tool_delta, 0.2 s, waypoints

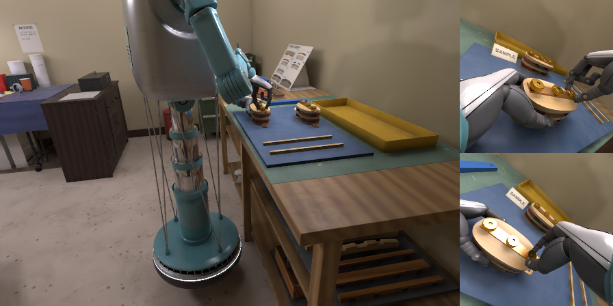R 124 315 1157, 0 100 0, 100 0 7, 10, tips 16 30 124, 16 64 125, 7 45 62. L 114 365 1230, 10 31 -95, -99 -7 -13, 70, tips 16 -4 125, 22 -90 126, 5 -88 125. Base. Camera 1266, -2 41 91, 100 5 0

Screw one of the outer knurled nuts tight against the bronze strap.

R501500500500500500506t500496500i500504500m500499501 L499500500499500497484t503478499i500517500m498504500 B500500500
